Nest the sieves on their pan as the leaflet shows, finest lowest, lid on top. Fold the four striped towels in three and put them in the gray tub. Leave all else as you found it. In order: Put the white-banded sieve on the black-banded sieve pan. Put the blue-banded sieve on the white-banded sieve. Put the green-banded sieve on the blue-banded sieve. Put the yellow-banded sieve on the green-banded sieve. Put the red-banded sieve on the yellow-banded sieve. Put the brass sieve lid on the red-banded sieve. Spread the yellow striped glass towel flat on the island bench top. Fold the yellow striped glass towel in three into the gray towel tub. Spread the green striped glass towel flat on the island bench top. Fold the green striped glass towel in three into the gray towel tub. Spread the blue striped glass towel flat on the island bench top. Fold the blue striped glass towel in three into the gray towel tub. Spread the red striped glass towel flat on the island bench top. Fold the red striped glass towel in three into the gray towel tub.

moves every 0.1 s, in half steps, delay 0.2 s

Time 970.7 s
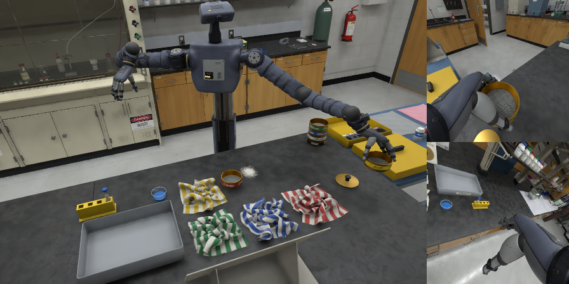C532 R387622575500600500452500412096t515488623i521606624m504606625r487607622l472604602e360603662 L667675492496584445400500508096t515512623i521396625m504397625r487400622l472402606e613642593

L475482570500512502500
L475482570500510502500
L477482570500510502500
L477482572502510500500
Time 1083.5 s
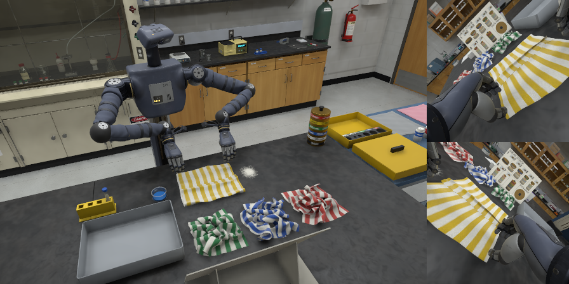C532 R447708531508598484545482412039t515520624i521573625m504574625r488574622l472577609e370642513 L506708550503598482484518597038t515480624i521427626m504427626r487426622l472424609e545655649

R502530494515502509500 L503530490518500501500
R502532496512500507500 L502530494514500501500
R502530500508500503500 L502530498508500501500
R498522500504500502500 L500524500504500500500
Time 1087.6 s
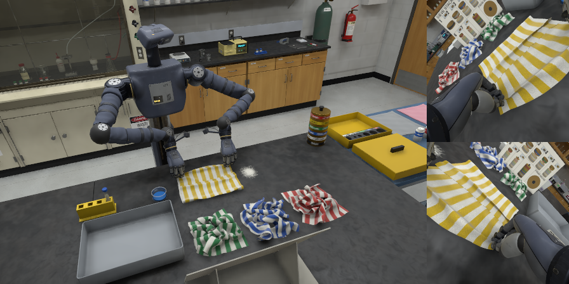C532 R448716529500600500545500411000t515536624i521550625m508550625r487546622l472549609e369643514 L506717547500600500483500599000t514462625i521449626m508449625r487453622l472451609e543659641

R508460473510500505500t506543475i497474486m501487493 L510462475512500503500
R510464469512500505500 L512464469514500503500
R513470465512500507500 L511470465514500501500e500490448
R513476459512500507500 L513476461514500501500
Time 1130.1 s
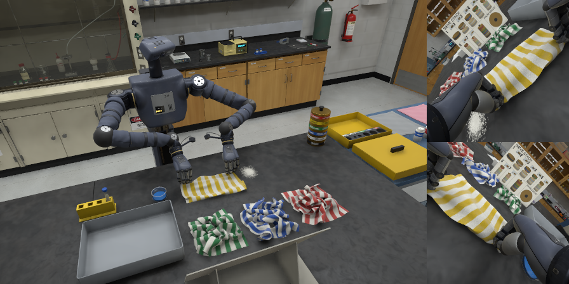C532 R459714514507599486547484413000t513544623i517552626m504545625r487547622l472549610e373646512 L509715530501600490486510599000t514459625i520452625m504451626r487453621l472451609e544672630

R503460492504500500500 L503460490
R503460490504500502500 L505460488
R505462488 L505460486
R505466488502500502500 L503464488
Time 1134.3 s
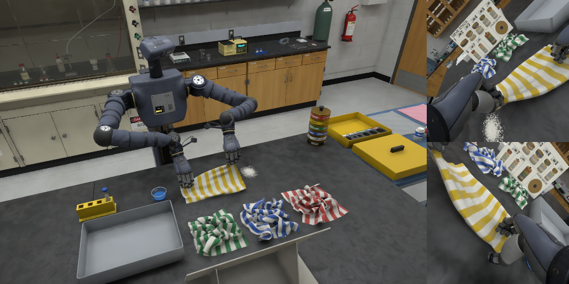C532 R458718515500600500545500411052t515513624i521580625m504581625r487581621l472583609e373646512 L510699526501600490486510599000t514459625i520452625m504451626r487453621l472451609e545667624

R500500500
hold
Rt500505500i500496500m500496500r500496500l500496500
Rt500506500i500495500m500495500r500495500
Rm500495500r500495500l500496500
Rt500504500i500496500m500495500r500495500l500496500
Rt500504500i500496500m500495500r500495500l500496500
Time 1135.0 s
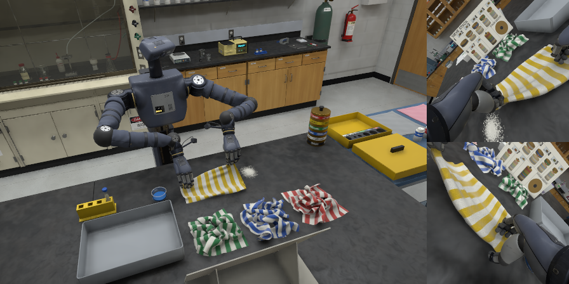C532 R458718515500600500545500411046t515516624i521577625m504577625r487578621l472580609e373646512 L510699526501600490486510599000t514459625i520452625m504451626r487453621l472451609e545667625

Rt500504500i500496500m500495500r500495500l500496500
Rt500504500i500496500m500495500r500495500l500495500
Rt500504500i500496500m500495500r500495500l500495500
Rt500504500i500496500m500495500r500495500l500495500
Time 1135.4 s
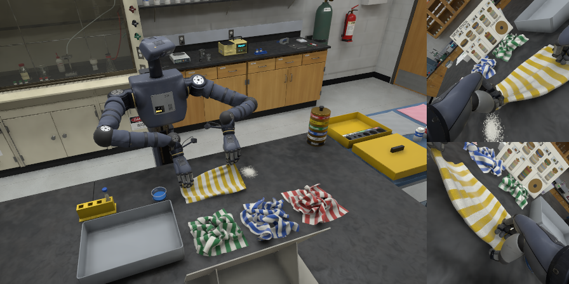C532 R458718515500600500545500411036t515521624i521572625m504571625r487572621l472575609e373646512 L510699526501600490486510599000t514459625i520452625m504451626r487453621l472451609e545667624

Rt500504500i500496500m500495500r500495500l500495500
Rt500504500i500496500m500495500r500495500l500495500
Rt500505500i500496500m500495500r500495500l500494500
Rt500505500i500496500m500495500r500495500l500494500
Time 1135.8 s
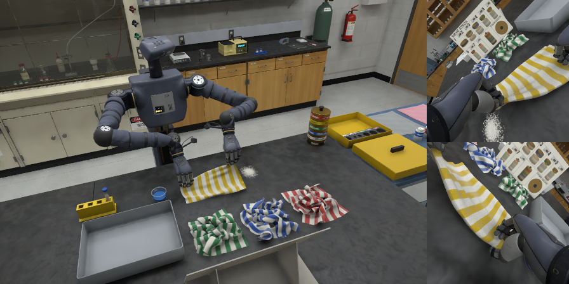C532 R458718515500600500545500411026t515525624i521567625m504565625r488566621l472569609e373646512 L510699526501600490486510599000t514459625i520452625m504451626r487453621l472451609e545667624

Rt500505500i500496500m500495500r500495500l500494500
Rt500505500i500496500m500495500r500495500l501494500
Rt500505500i500496500m500495500r500495500l501494500
Rt500505500i500496500m500495500r500495500l500494500
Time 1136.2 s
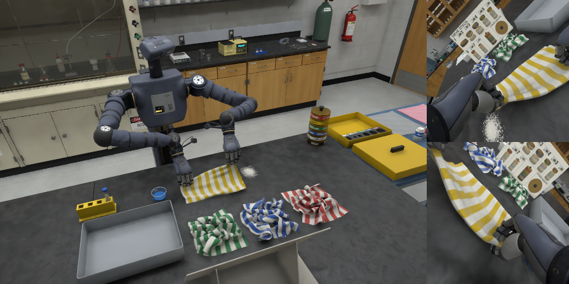C532 R458718515500600500545500411015t515531624i521563625m504559625r487560622l472562609e373646512 L510699526501600490486510599000t514459625i520452625m504451626r487453621l472451609e545667625

Rt500505500i500495500m500494500r500495500l500494500
Rt500505500i500495500m500494500r500495500l500494500
Rt500505500i500495500m500494500r500495500l500495500
Rt500506500i500495500r500495500
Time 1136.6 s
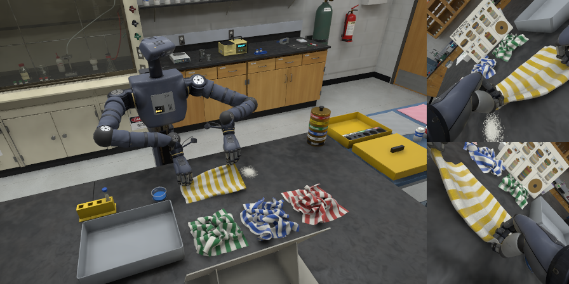C532 R458718515500600500545500411004t515537625i521558625m504553626r487554622l472554610e373646512 L510699526501600490486510599000t514459625i520452625m504451626r487453621l472451609e545667625

Rt500508499i500494500
Rt500505499i500493499
Rt500506498m501496498
Rt501514495i500493497m501494497
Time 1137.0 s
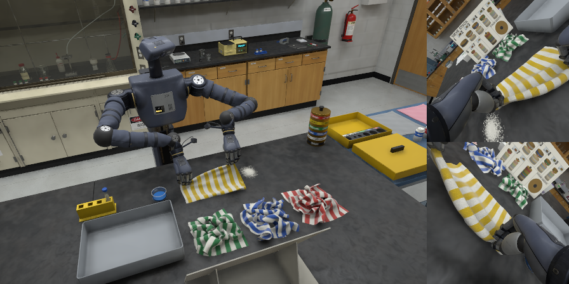C532 R458718515500600500545500411000t515538626i521554626m503550627r487548622l472549610e373646512 L510699526501600490486510599000t514459625i520452625m504451626r487453621l472451609e545667625

Rt502523492i499490496m501492496
Rt502529488i499487494m501491495
Rt502528489
hold
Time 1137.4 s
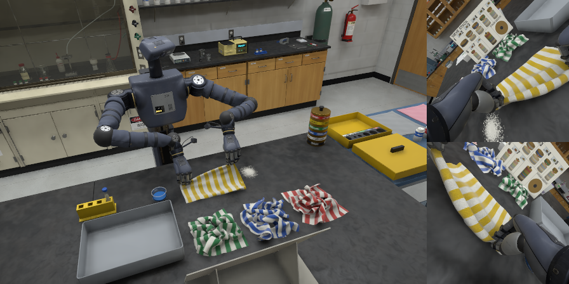C532 R458718515500600500545500411000t515537626i521553626m504550627r487547622l472549610e373646512 L510699526501600490486510599000t514459625i520452625m504451626r487453621l472451609e545667624

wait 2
R500492498 L500498500
R502482496498500500500 L500496498
R502464494496500498500 L500490498
R505452492 L500488498
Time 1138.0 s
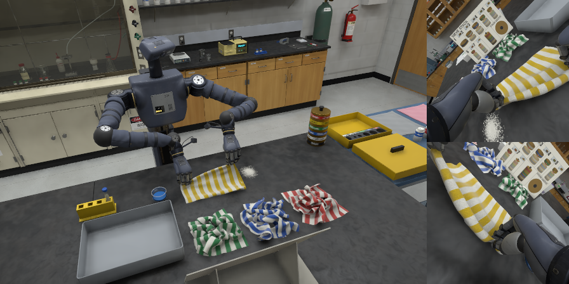C532 R458717515500600500545500411000t516539626i523553626m504551627r487547622l472549610e373646512 L510699526501600490486510599000t514459625i520452625m504451626r487453621l472451609e545667624

R505444490498500498500 L500484498
R505442488496500498500 L500480496
R505442486 L501472492500502500500
R505442484496500500500 L503468490
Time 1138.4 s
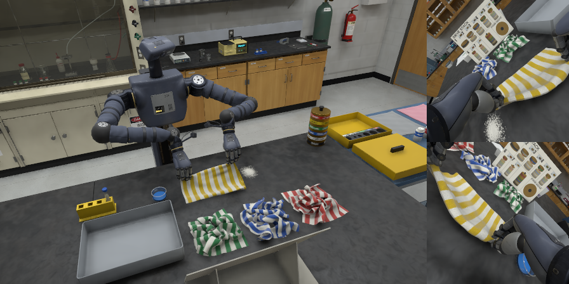C532 R459707513501600498545498411000t516539626i523553626m504551627r487547622l472549610e372640511 L510696526501600490486510599000t514459625i520452625m504451626r487453621l472451609e545666624

R505442482 L503464488
R507444482498500498500 L503462488e501480482
R505442484496498498500 L503462488
R505442484496500498500 L503462488
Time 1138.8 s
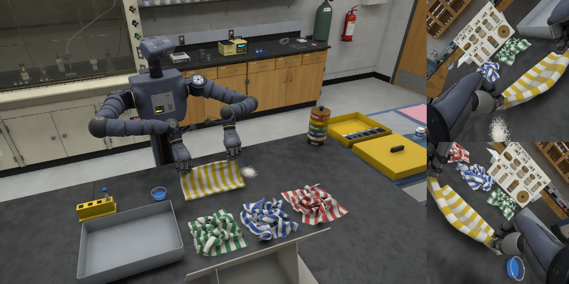C532 R460696510502600495545495411000t516539626i523552626m504551627r487547622l472549610e371633512 L511690524501600491487509599000t514459625i520452625m504451626r487453621l472451609e545664621

R505442486 L503458490
R503442490498500500500 L502454494
R500440498496500498500 L500450502498500500500
R498440504 L497444508
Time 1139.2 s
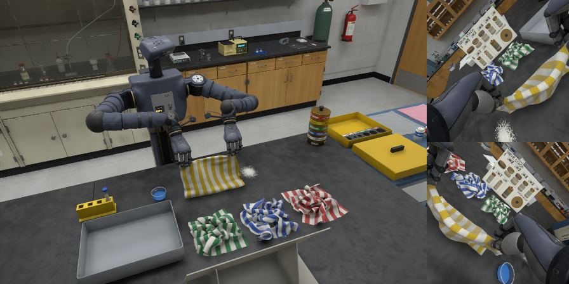C532 R461682506503600493545493411000t516539626i523552626m504551627r487547622l472549610e370627512 L511680521501600491487510599000t514459625i520452625m504451626r487453621l472451609e545660617

R497440508 L497440510
R497440508498500500500 L497440510
R497440508 L497442508498500498500
R497442508498500500500 L495442508
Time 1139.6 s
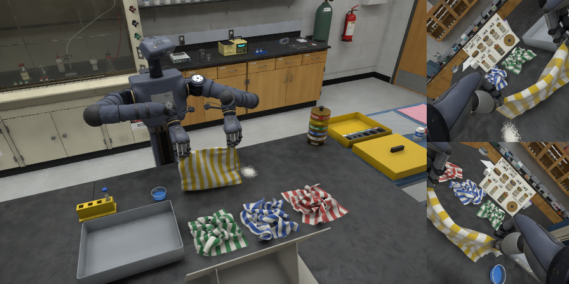C532 R461669506504600492545491411000t516539626i523552626m504551627r487547622l472549610e369620513 L511668522501599489487511599000t514459625i520452625m504451626r487453621l472451609e546655614

R497442508 L495442510
R497446508498500498500 L497446510
R498460506 L498460506
R498476502 L498476504
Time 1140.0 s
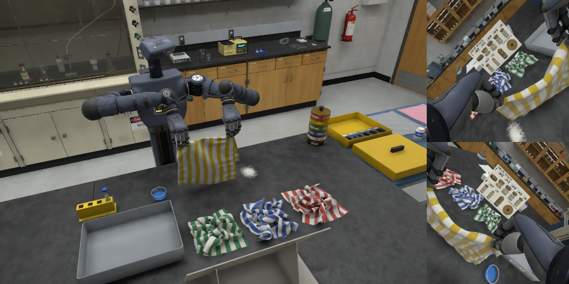C532 R461656508505599490545489411000t516539626i523552626m504551627r487547622l472549610e368613515 L510656524502599489487512598000t514459624i520452625m504451626r487453621l472451609e546650612

R500490500 L500488502
hold
hold
hold
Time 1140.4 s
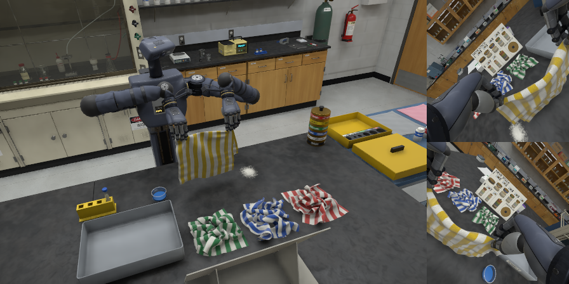C532 R460649509506599490545488411000t516539626i523552626m504551627r487547622l472549610e368611516 L510649525502599489487512598000t514459624i520452625m504451626r487453621l472451609e546647610

hold
hold
hold
hold
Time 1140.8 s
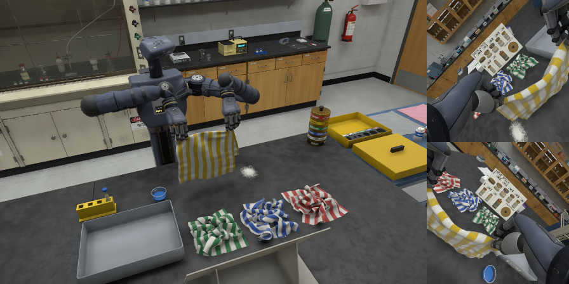C532 R460649509506599490545488411000t516539626i523552626m504551627r487547622l472549610e368611516 L510649525502599489487511598000t514459624i520452625m504451626r487453621l472451609e546647610

hold
hold
R500498500498500500500
hold
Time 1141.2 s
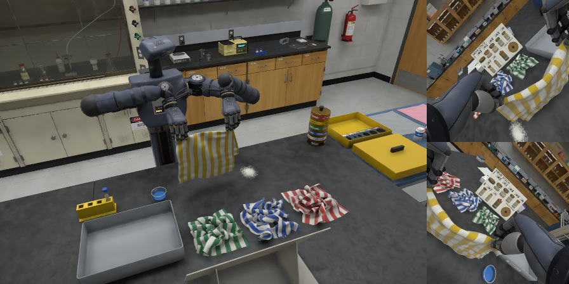C532 R460650509506599490545488411000t516539626i523552626m504551627r487547622l472549610e368611516 L510649525502599489487511598000t514459624i520452625m504451626r487453621l472451609e546647610

hold
hold
hold
hold
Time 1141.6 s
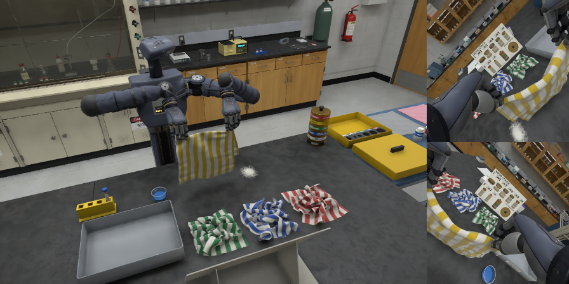C532 R460649509506599489545487411000t516539626i523552626m504551627r487547622l472549610e368611516 L510649525502599489487511598000t514459624i520452625m504451626r487453621l472451609e546647610

hold
hold
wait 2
R495504508 L497502508
R491510517 L495504520
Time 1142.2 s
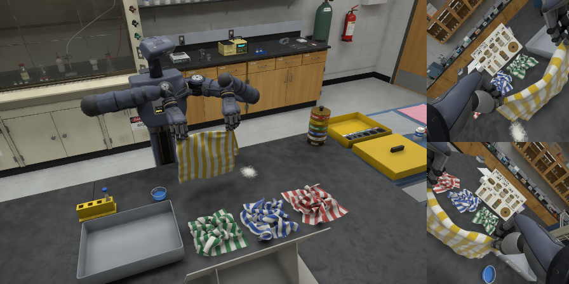C532 R460649509506599489545487411000t516539626i523552626m504551627r487547622l472549610e368611516 L510649525502599489487511598000t514459624i520452625m504451626r487453621l472451609e546647610

R484518533502500500500 L489508535500498502500e510496529
R479524547 L486510549e511498537
R476526554502500502500 L486512557e511504541
R476530554 L486514557502500500500e509502539
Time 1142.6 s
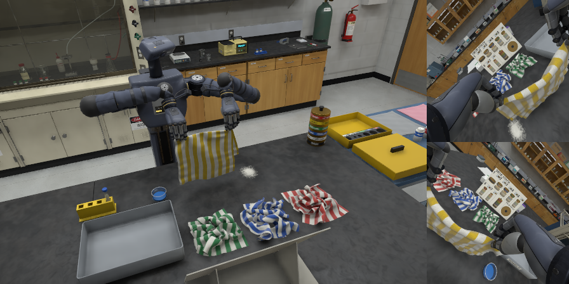C532 R459652512506599489545488411000t516539626i523552626m504551627r487547622l472549610e367611516 L509651529501599489486511598000t514459624i520452625m504451626r487453621l472451609e547647614

R478532551 L486516555
R479538545 L486522549502498500500
R486548523 L494536526
R496554494502500502500 L502546496
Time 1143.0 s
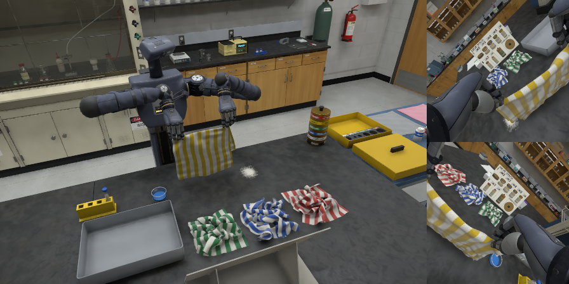C532 R453658524505599490545489411000t516539626i523552626m504551627r487547622l472549610e367612516 L506654541502599489486511598000t514459624i520452625m504451626r487453621l472451609e549648623

R508550467 L512544467
R516540449 L518536449
R518534443 L518532443
R518530443 L518532445
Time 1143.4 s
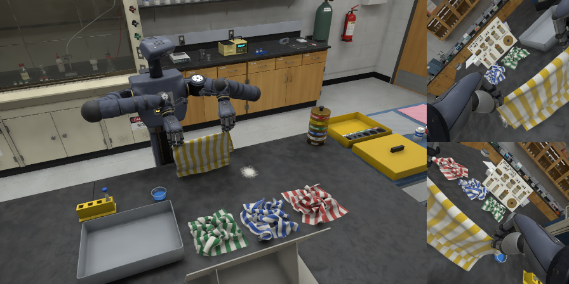C532 R453669524504599491545490411000t516539626i523552626m504551627r487547622l472549610e367618514 L506662542501599489485511598000t514459624i520452625m504451626r487453621l472451609e550651627

R518532449 L518534449500500500500
R516536453 L518538451
R515540455502500500500 L516544451502500500500
R513542457 L516546453
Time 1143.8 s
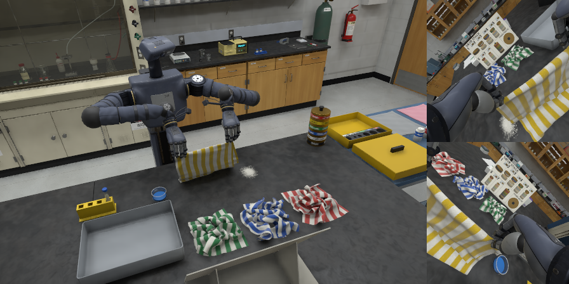C532 R456677512504600491545490411000t516539626i523552626m504551627r487547622l472549610e367623513 L510670530501600490485510598000t514459624i520452625m504451626r487453621l472451609e548656620

R513544459502500500500 L513546455502500500500
R513544461502500500500 L513548457
R513542461502500500500e512516499 L515548457502500500500
R513542461502500500500e512518499 L515548457
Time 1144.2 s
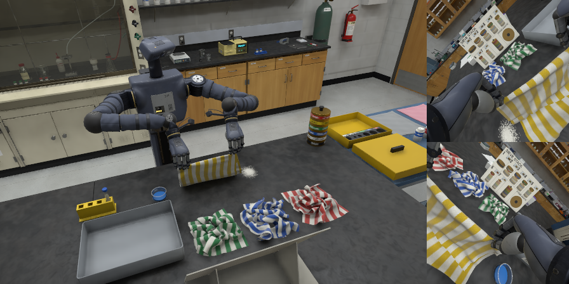C532 R460686502503600493545492411000t516539626i523552626m504551627r487547622l472549610e368629512 L513680519501600493485507599000t514459624i520452625m504451626r487453621l472451609e545660615

R513542461502500500500 L515546457502500500500
R513544461502500500500 L513548457
R511540463502500502500 L513548457502500500500
R510536467502500502500 L515546457
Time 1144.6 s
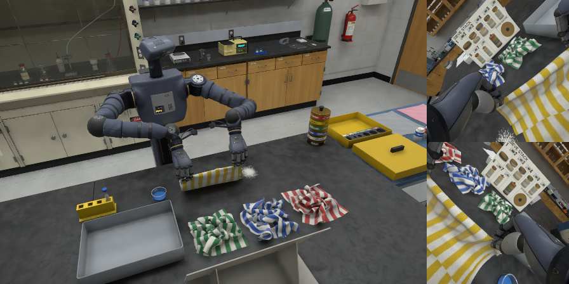C532 R462694495502600495545494411000t516539626i523552626m504551627r487547622l472549610e370634511 L517689511500600494485506599000t514459624i520452625m504451626r487453621l472451609e541664609

R512534469502500500500 L515546457502500500500e482508469
R510534469504500500500 L513548457504500500500e480504466
R510532469 L513544457
R510530471502500502500 L513542461502498500500
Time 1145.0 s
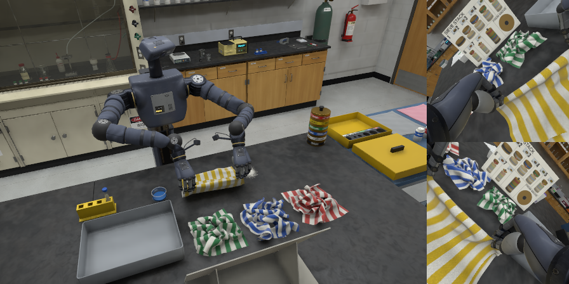C532 R465704486501600497545497411000t516539626i523552626m504551627r487547622l472549610e374639512 L520702500500600497486503599000t514459624i520452625m504451626r487453621l472451609e537667602

R506522478502500502500 L510532473
R505514488 L505520484500500498500
R502506496 L502508494
L500502498500500500500
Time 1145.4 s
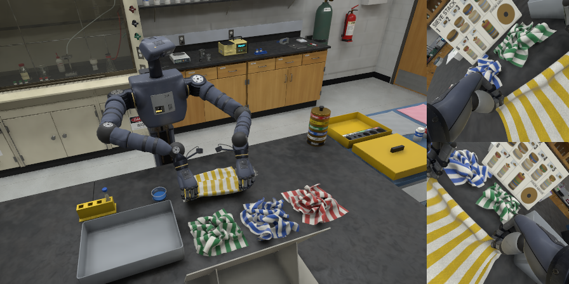C532 R467711480499600500546500411000t516539626i523552626m504551627r487547622l472549610e378642512 L523711491499600499485500599000t514459624i520452625m504451627r487453621l472451609e532668595

R498498500
hold
hold
hold
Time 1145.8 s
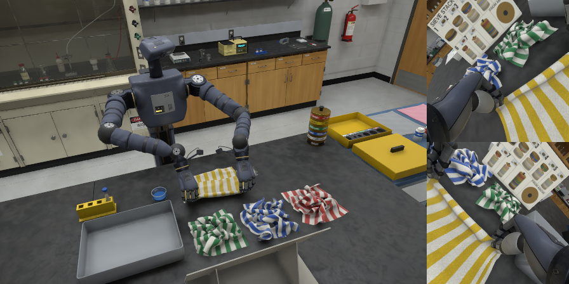C532 R468712479500600499545500411000t516539626i523552626m504551627r487547622l472549610e378643512 L523712491499600500485500599000t514459624i520452625m504451627r487453621l472451609e531669594

Rt501524491i497489496m501492496r500502500l500501500 Lt503481492i499510495m500506496r500498501l500498500
Rt500510495i498499498m500502497r499509501l499507500 Lt502494496i501499499m500497498r500491501l499493501
Rt499493498i499510499m500511498r499516501l499517500 Lt501509499i501487501m500486499r499486501l499482501
Rt499487499i499516500m500511498r500520501l500519500 Lt500516501i501487500m501486500r500483501l500481500
Rt499484500i499515500m501515500r501512499l501513500 Lt500517501i500485500m501485500r501490499l501487499
